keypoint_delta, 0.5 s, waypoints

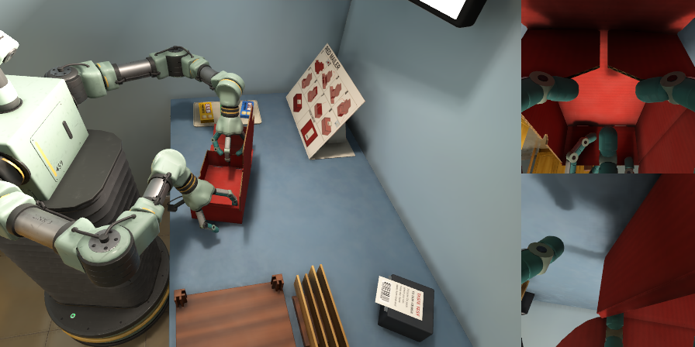R -80 806 563, 53 85 -1, 22 -13 97, 87, tips 0 -51 147, 45 26 146, -40 32 146. L -67 791 797, -1 93 -37, 89 18 42, 53, tips 0 34 134, 30 -18 136, -30 -17 136. Base. Camera 870, 4 74 67, 100 -5 0

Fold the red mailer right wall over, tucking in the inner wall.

R503493503509494503484509499t500501500i496496501m490483500 L497511503513501505489496494t500502501i519497504m500499500 B500500500
